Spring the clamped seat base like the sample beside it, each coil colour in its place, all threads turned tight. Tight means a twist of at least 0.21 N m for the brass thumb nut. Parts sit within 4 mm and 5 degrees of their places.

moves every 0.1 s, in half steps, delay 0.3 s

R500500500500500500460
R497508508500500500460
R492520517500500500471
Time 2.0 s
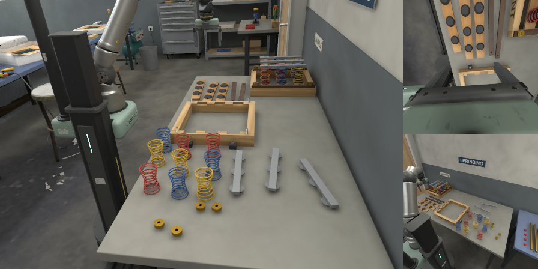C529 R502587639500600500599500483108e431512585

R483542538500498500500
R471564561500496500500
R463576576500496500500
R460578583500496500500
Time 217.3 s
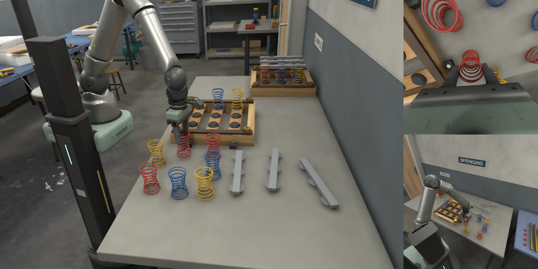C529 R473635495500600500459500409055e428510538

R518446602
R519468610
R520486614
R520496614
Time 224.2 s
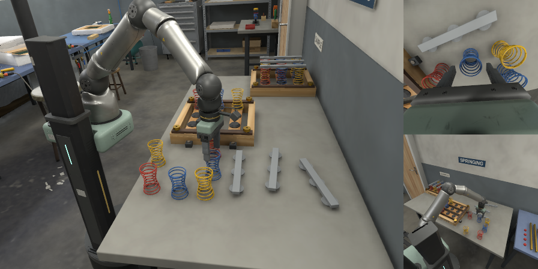C529 R500636461500600500459500409073e449530518

R500510500
R500510500
R500512500
R500512500
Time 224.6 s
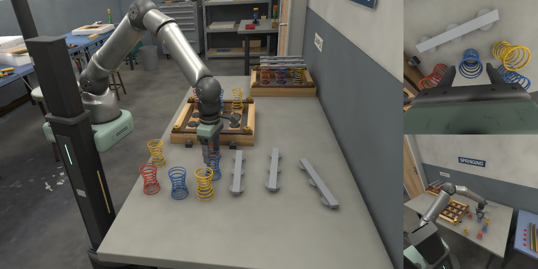C529 R500639461500600500459500409073e450531518

R500510500
R500508500
hold
hold
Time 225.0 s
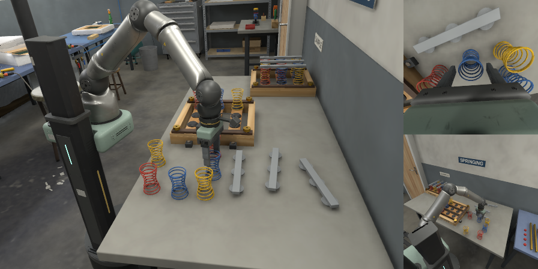C529 R500641461500600500459500409073e450532517

R500500500500500500460
R500500500500500500460
R500500500500500500460
R500500500500500500490
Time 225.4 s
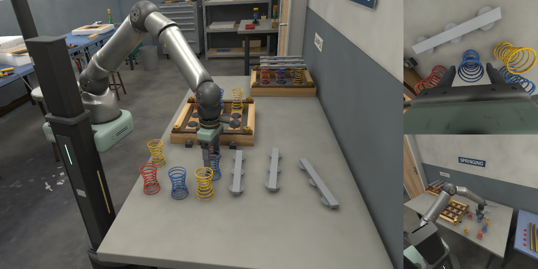C529 R500642461500600500459500409073e451532517

R500500500500500500490
R500500500500500500490
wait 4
R500486500
R500470502
R505444511
R510422528
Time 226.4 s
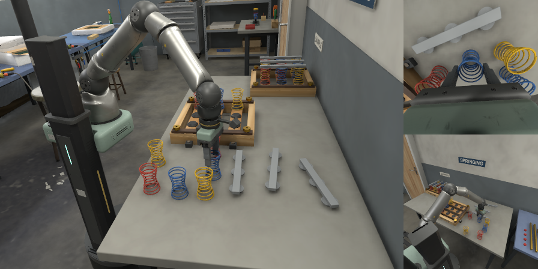C529 R500642461500600500459500409057e450532517

R517408551
R522406570
R527412583
R527422593
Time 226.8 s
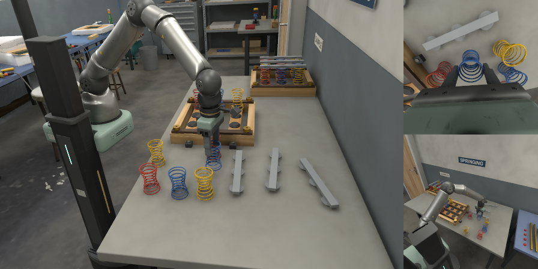C529 R501628465500600500459500409057e445525523

R530438599
R534454606
R535476608
R535492608
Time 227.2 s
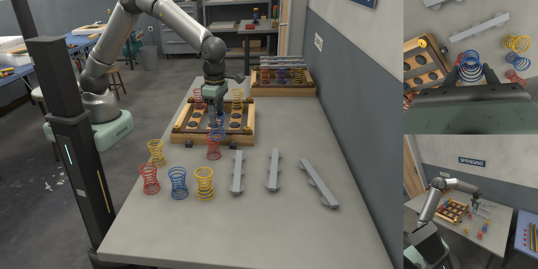C529 R507610484500600500459500409057e439517535

R535502610
R535506610
R535520610
R533538608
